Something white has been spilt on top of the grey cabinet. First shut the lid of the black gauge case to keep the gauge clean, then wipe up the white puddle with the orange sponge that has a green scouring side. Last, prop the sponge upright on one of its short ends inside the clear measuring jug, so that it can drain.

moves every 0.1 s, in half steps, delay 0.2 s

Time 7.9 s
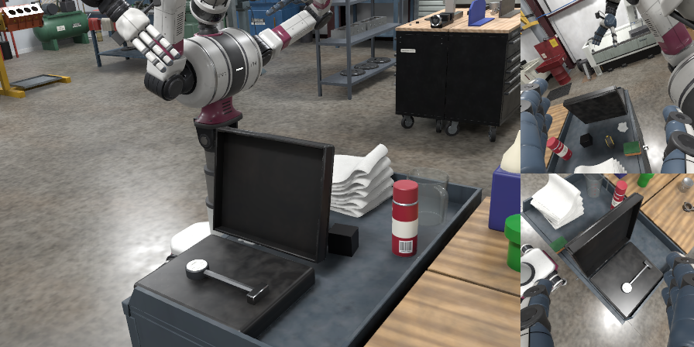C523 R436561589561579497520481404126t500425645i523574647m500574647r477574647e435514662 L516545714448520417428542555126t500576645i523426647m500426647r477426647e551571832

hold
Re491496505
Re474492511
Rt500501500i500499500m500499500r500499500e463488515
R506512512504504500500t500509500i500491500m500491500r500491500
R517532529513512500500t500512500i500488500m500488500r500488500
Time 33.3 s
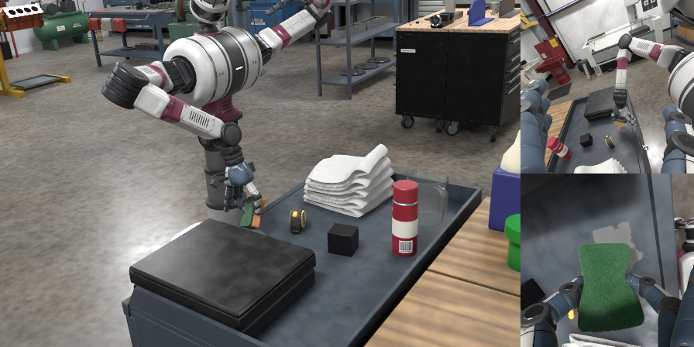C523 R478680615525595484441528576039t500470646i523598633m500527648r477601631e405577600 L516545714448520417428542555126t500576645i523426647m500426647r477426647e551571832

R520500503529530469500
R521500505529530469500
R519502506529530469500
R513510504529530469500
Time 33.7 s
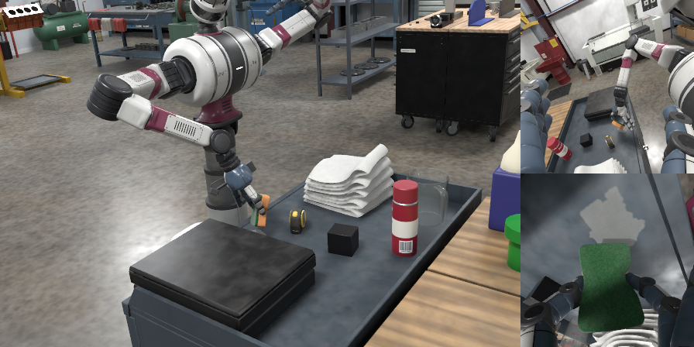C523 R482680616544590496466520592039t500470646i523598633m500527648r477601631e393584601 L516545714448520417428542555126t500576645i523426647m500426647r477426647e551571832

R508520503527530470500
R503524501521524476500
R498522501515516481500
R498514501508510489500
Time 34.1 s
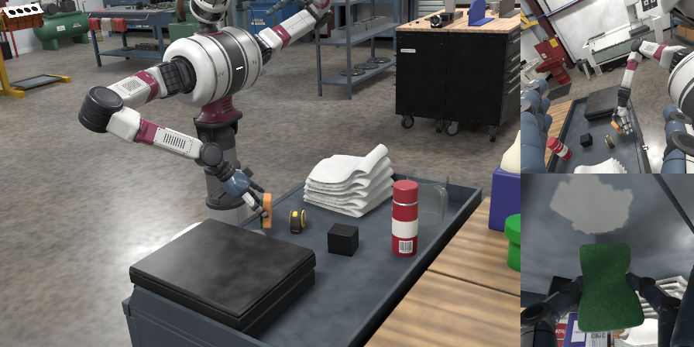C523 R486682616562579502491505599039t500470646i523598633m500527648r477601631e384592603 L516545714448520417428542555126t500576645i523426647m500426647r477426647e551571832

hold
R500500500502500499500
hold
hold
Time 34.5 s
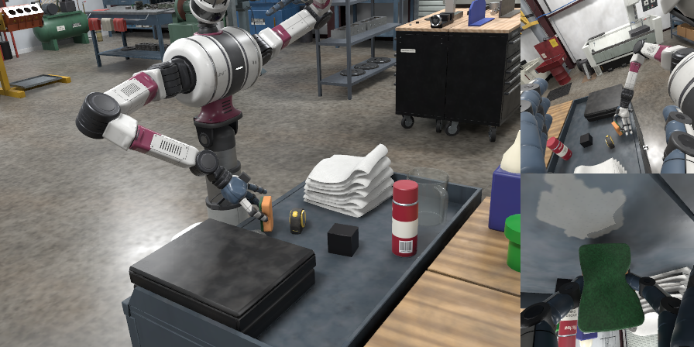C523 R485684617567574502497501600039t500470646i523598633m500527648r477601631e381597604 L516545714448520417428542555126t500576645i523426647m500426647r477426647e551571832

R499510498i500504496
R499520498503500501500t500499500m500499499r500501499
R500524500504500500500t500488500m500512500
R500520500504500500500t500482500i500507494m500520499r500502498
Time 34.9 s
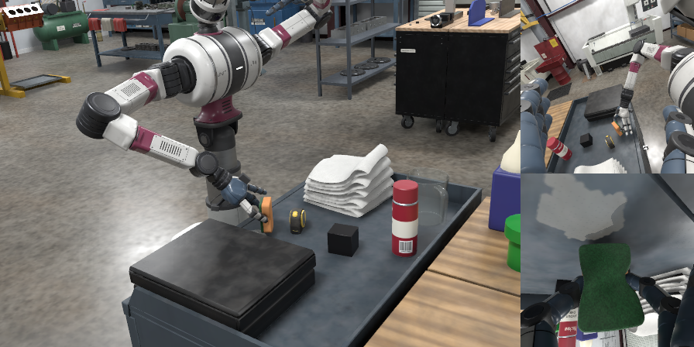C523 R485686616567574502497500600039t500470646i523598633m500527648r477601631e382597604 L516545714448520417428542555126t500576645i523426647m500426647r477426647e551571832

R500512500t500483499m500518498
Rt500487498i500504496m500513498
Rt500494499m500505499
Rm500501500
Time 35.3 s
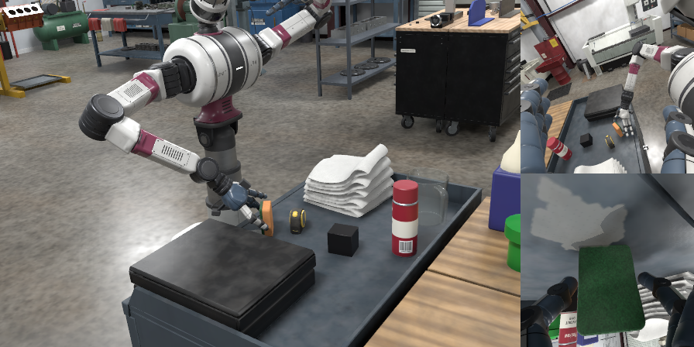C523 R485689616567574504497497600074t500454646i523603629m500546647r477601631e384598603 L516545714448520417428542555126t500576645i523426647m500426647r477426647e551571832

Rm500499500
hold
hold
hold
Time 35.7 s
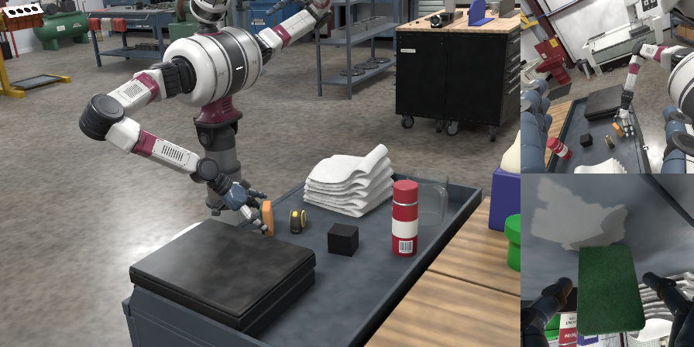C523 R485689616567574504497497600081t500450645i523602629m500549646r477601631e384598603 L516545714448520417428542555126t500576645i523426647m500426647r477426647e551571832

hold
R499482498497496504500
R496462497491492509500
R497440499486486512500
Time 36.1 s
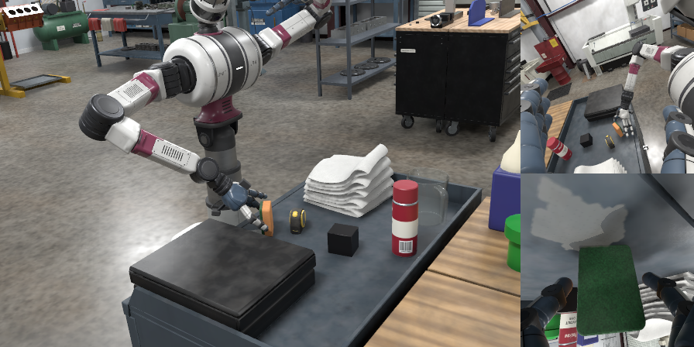C523 R485689616567574504496497600081t500450645i523602629m500548646r477601631e384598603 L516545714448520417428542555126t500576645i523426647m500426647r477426647e551571832

R496430500483482515500
R499432498476474523500
R502446499471468531500
R507466496468466534500
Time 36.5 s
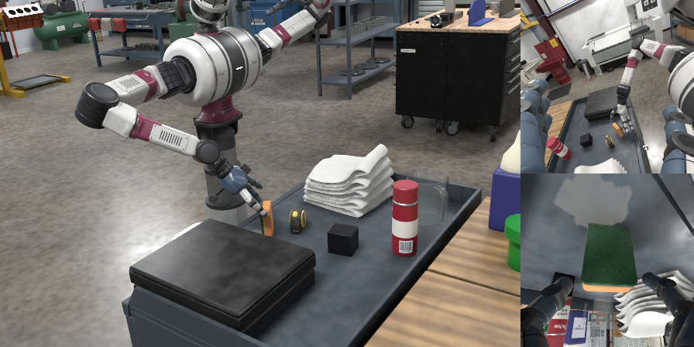C523 R484676616559581503485507599081t500450645i523602629m500548646r477601631e382590604 L516545714448520417428542555126t500576645i523426647m500426647r477426647e551571832

R511484495466466535500
R511494495465464533500
R509496495465464533500
R509496495465466533500
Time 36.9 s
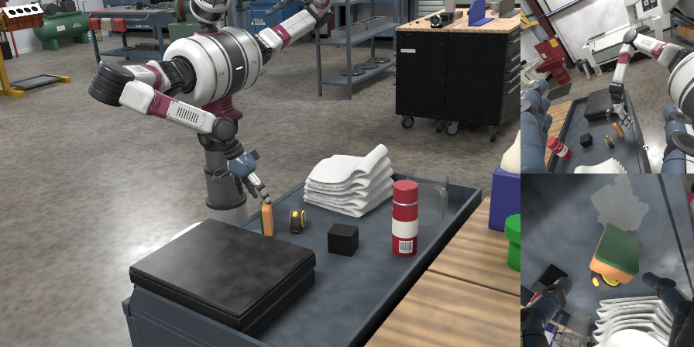C523 R485670615538592494458523588081t500450645i523602629m500548646r477601631e395575602 L516545714448520417428542555126t500576645i523426647m500426647r477426647e551571832

R510496497467466533500
R510496497467466533500
R508498498465466533500
R507502501465466533500
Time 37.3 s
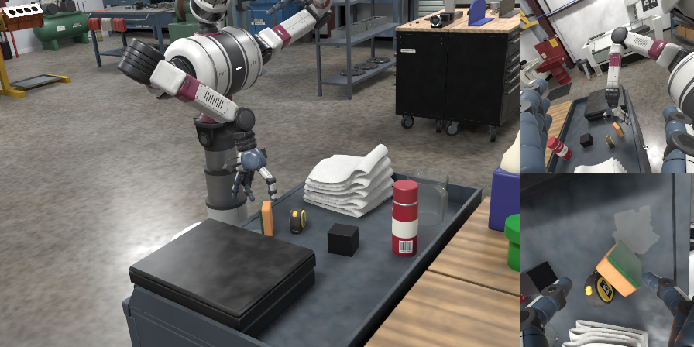C523 R487669614518596478431528566081t500450645i523602629m500548646r477601631e417564604 L516545714449520417428542555126t500576645i523426647m500426647r477426647e551571832

R504506503467464533500
R502506504467466533500
R501506502467466533500
R502508504465466533500
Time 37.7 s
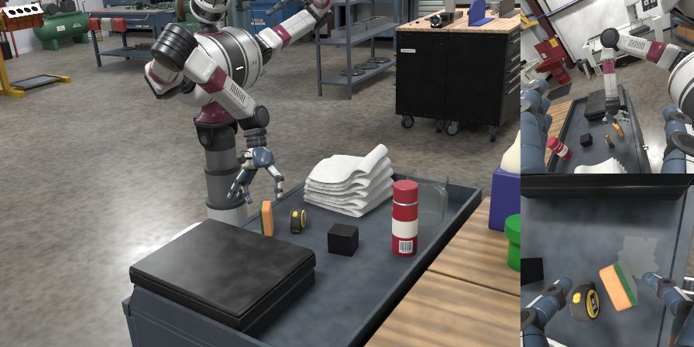C523 R487670613504590458411522539081t500450645i523602629m500548646r477601631e438557610 L516545714449520417428542555126t500576645i523426647m500426647r477426647e551571832

R502508504466466531500
R501508502473472525500
R499506503481480519500
R498502501489490510500
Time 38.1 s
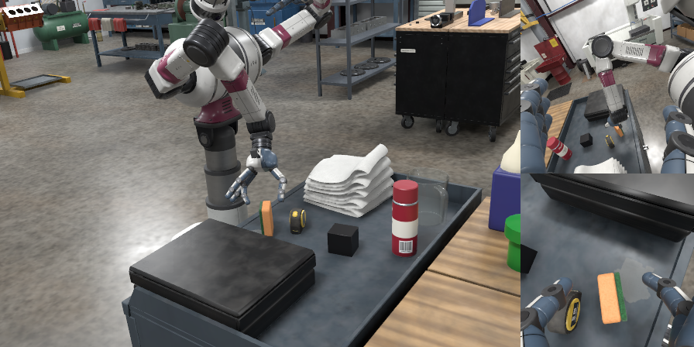C523 R488671613497578437401506512081t500450645i523602629m500548646r477601631e458558620 L516545714448520417428542555126t500576645i523426647m500426647r477426647e551571832

R500500500
hold
hold
R498514501t500508500m500491500r500502498
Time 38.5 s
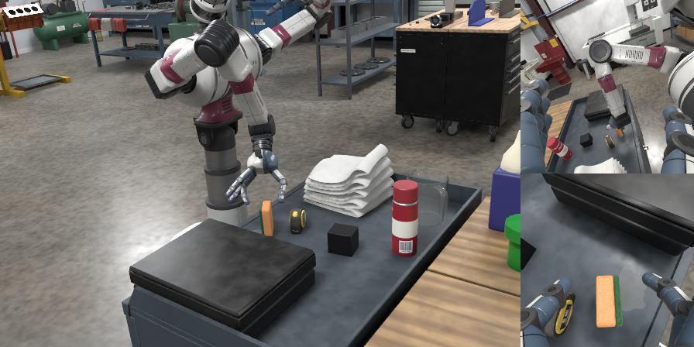C523 R487672613497573432400500505081t500450645i523602629m500548646r477601631e465559625 L516545714448520417428542555126t500576645i523426647m500426647r477426647e551571832

R498530501t500512500m500488500
R497536499m500488500
R496532500t500508500m500488500
R498520501t500510500m500488500
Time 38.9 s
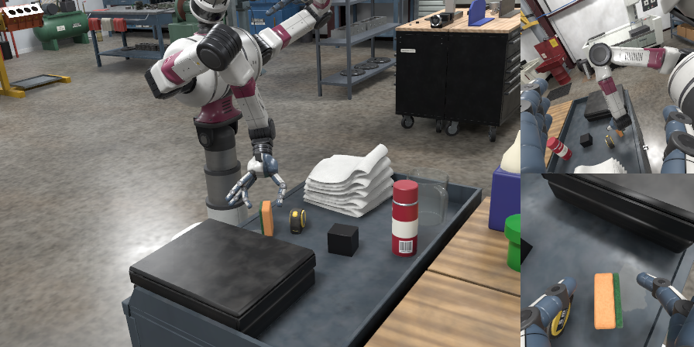C523 R487676613496573432400500505065t500457645i523602629m500540646r477600631e466562624 L516545714448520417428542555126t500576645i523426647m500426647r477426647e551571832

Rt500511500m500488500
Rt500512500m500488500
Rt500512500m500488500
Rt500512500m500495500
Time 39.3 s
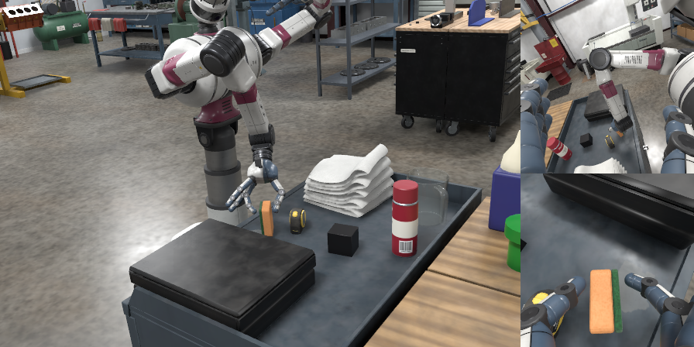C523 R487679613496573432400500505041t500467645i523602629m500526646r477600631e468566624 L516545714448520417428542555126t500576645i523426647m500426647r477426647e551571832

Rt500507500m500495500
Rt500506500
Rt500502499m500497499
Rt500512496i500498502m500482493r500501499
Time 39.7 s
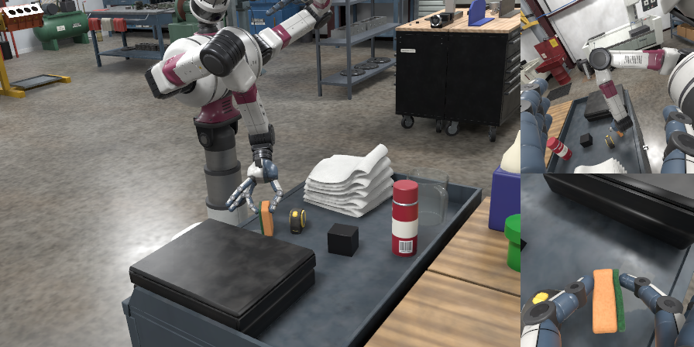C523 R487679613497573432400500505025t500477645i523602629m500520647r477600631e468566624 L516545714448520417428542555126t500576645i523426647m500426647r477426647e551571832

Rt500522491i500495504m500468485r500498502
Rt500525489i500494505m500465481r500494505
Rt500520491i500494505m500474486r500493505
Rt500514495i500494505m500482492r500493505
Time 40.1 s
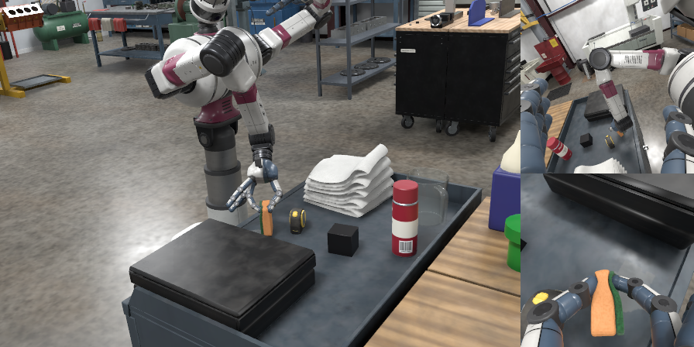C523 R487679613497573432400500505007t500484643i523599632m500509644r477599633e468566624 L516545714448520417428542555126t500576645i523426647m500426647r477426647e551571832

Rt500509497i500493505m500488495r500495504
Rt500506498i500493504m500492497r500493504
Rt500504499i500493504m500494498r500494504
Rt500503499i500493504m500496499r500496502
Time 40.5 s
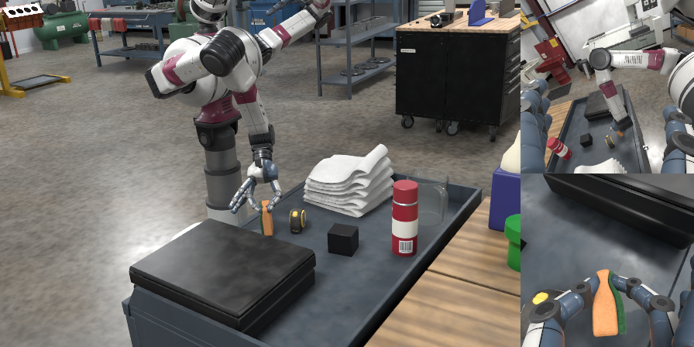C523 R487679613497573432400500505007t500485644i523592637m500510645r477591639e468566624 L516545714448520417428542555126t500576645i523426647m500426647r477426647e551571832

Rt500502499m500497499r500498501
Rt500502499i500499501m500497499r500501499
Rt500502500i500504498m500497499r500503498
R500496500t500501500i500507496m500498499r500506496
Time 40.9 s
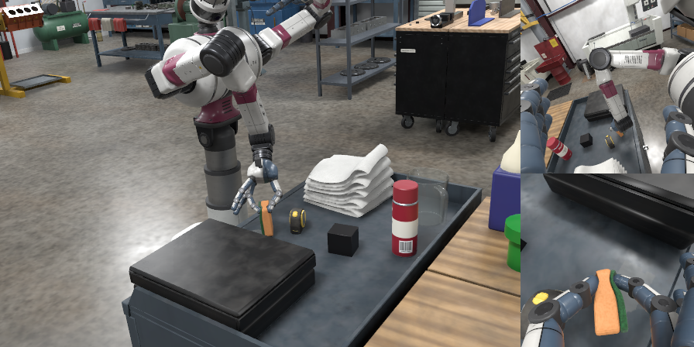C523 R487679613497573432400500505013t500483644i523585642m500514646r477585642e468566624 L516545714448520417428542555126t500576645i523426647m500426647r477426647e551571832

R500470500i500508495m500498499r500507495
R502438499500496500500i500507495r500508495
R509406500500492500500i500506495m500497499r500507495
R521388502500488500500i500505496r500505496
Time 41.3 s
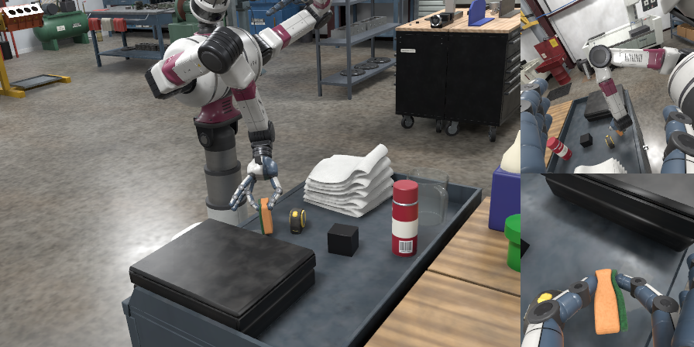C523 R487675613497573432400500505017t500482645i523592637m500516647r477592638e467564624 L516545714448520417428542555126t500576645i523426647m500426647r477426647e551571832

R551394503500482500500m500496499r500504497
R581408504501476502500t500503499i500502499m500495499
R601422504501472502500r500504496
R608430505500472500500i500499501
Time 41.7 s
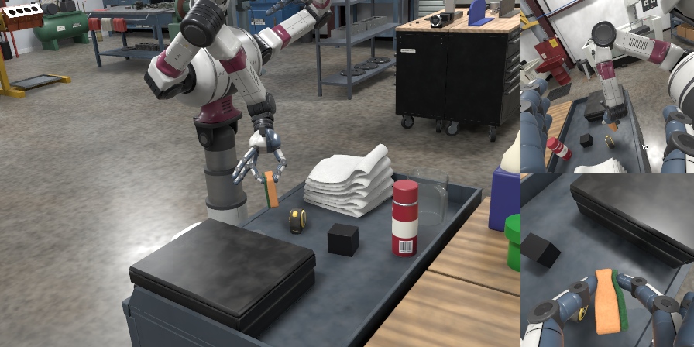C523 R495653614505573432400500493018t500482645i523597633m500517647r477596635e457546628 L516545714448520417428543555126t500576645i523426647m500426647r477426647e551571832

R610432504499472498500
R611432506499470498500t500502500m500496499
R611436506500470500500i500501499r500505496
R613442505500468500500
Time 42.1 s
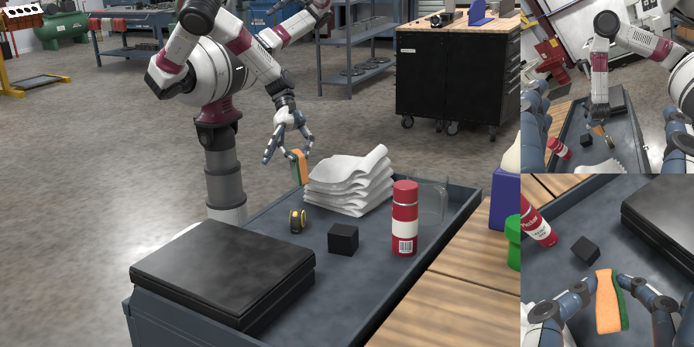C523 R518638615518573435404500473017t500482645i523597634m500517647r477595636e455539634 L516545714448520417428542555126t500576645i523426647m500426647r477426647e551571832

R615456504499468498500
R617470505499468498500i500502499m500496499r500503497
R617488505501466497500
R616502503501466497500i500501499
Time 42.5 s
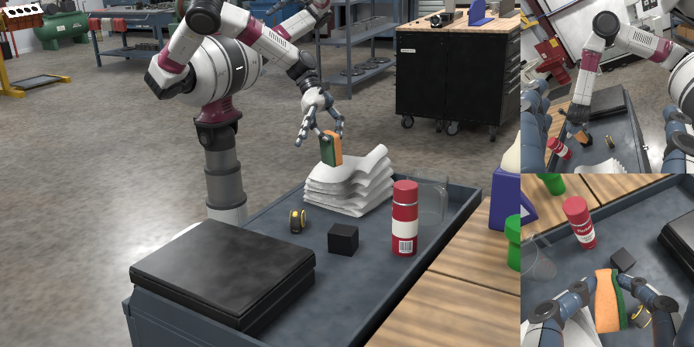C523 R542626616532574440412499452018t500481646i523598633m500517647r477599632e459539636 L516545714449520417428542555126t500576645i523426647m500426647r477426647e551571832

R613516505499466498500i500501499
R610524504499466498500
R610530504501466497500i500501499r500504496
R610532504501468497500
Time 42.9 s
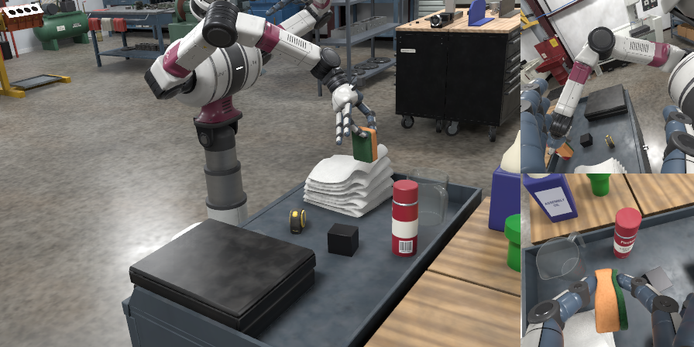C523 R567627617545574450426499432019t500481646i523600631m500517648r477597634e469548637 L516545714449520417428542555126t500576645i523426647m500426647r477426647e551571832

R610532504499468498500
R606530506498468496500
R588524505498474496500r500505496
R561520500499482498500
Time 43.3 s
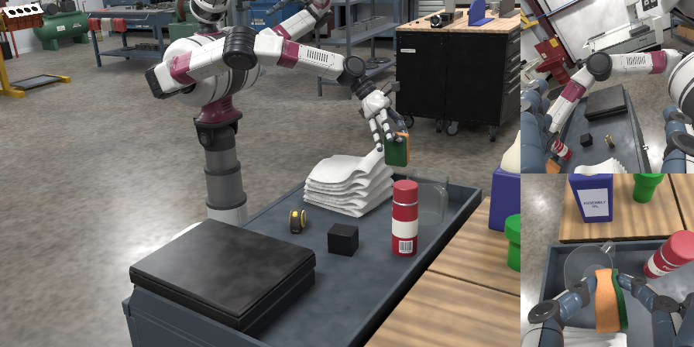C523 R591633618555574462444499417019t500481646i523601631m500517648r477597634e481566638 L516545714449520417428542555126t500576645i523426647m500426647r477426647e551571832

R531512500499490498500
R511508499
hold
hold
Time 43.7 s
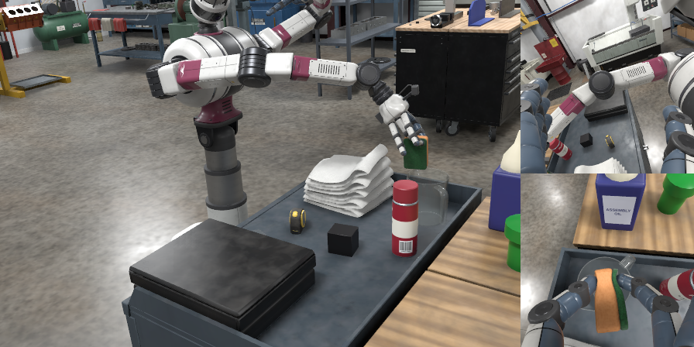C523 R602636619560574468454499411019t500481646i523601631m500517648r477601631e489582645 L516545714448520417428542555126t500576645i523426647m500426647r477426647e551571832

hold
hold
R500500500
Re499502498 Le499504498
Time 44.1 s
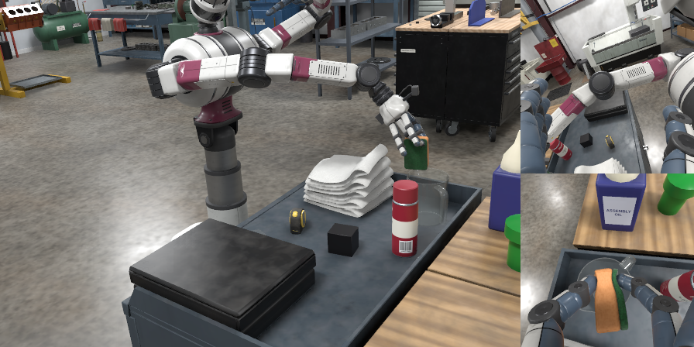C523 R602636619560573468454499411019t500481646i523601631m500517648r477601630e489582645 L516545714448520417428542555126t500576645i523426647m500426647r477426647e551571832

L500504500
R500498500e499506498 L500510500e496508502
Re499506498 L500516500e495510503
Re498508496 L500520500e495516503
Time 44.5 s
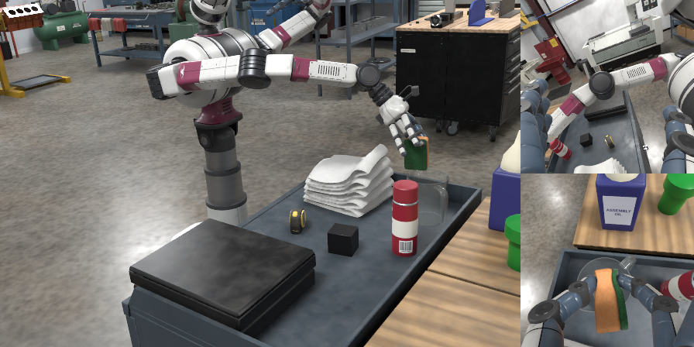C523 R602636619560573468454499411019t500481646i523601631m500517648r477601630e489583645 L516546714448520417428542555126t500576645i523426647m500426647r477426647e551571832

Re498510496 L502524499e496520502
Re498512496 L500530500e498526501
R500498500e498512496 L500534500e498530501
R500496500e497514495 L502536499e498534501
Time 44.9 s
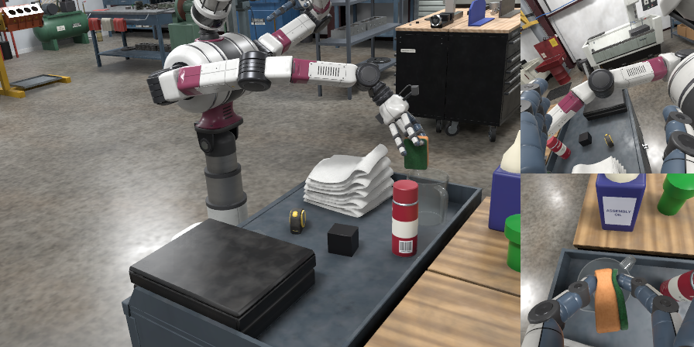C523 R602636619560573468454499411019t500481646i523601631m500517648r477601630e488584644 L516551714448520417428542555126t500576645i523426647m500426647r477426647e550575833

Re496516493 L502540499e500538500
Re498514492 L502542499e502540499
Re498514492 L502544499501500502500e504542500
R500498500e497512490 L502544499e504540500
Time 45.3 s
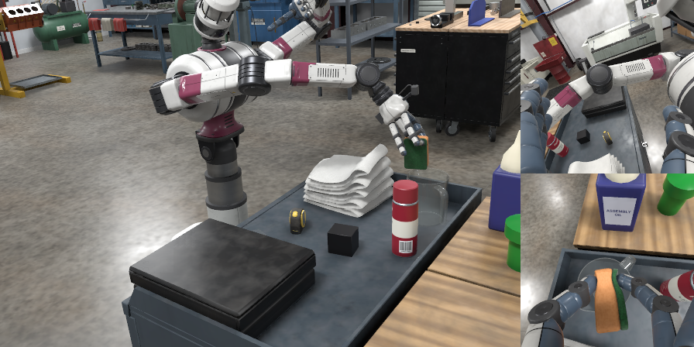C523 R602636619560573468454499411019t500481646i523601631m500517648r477601630e488588643 L517559714449520417428542555126t500576645i523426647m500426647r477426647e550582833

Re497510490 L502542499e502538499
Re499512489 L500544500e504544498
Re499514485 L502544499e509548495
Re498514483 L502542499e511548495
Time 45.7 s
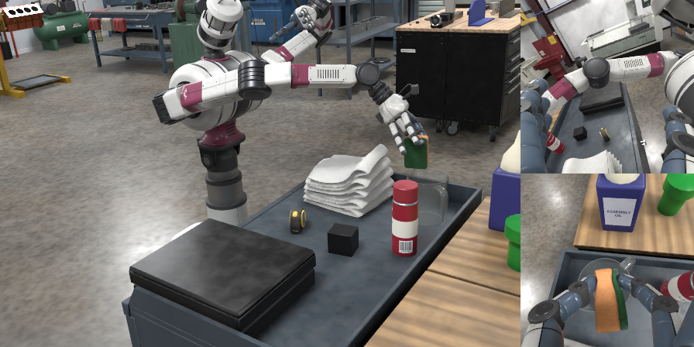C523 R602635619560573468454499411019t500481646i523601631m500517648r477601630e488590641 L517568714448520417428542555126t500576645i523426647m500426647r477426647e551590833

Re498512483 L500540500e511546495
Re500512482 L498538501e511544495
R500502500e500512482 L500534500e512544494
Re500512482 L500528500e512540492
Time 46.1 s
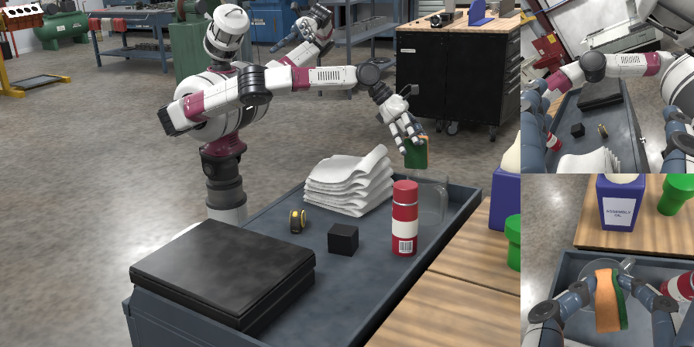C523 R602635619560573468454499411019t500481646i523601631m500517648r477601630e488593638 L517577713449520417428542555126t500576645i523426647m500426647r477426647e552601832

Re502510486 L498524501e512534494
R501500502e502508490 L496520502e511530495
R500500500e501506493 L496516502e509522495
L498512501e505516497
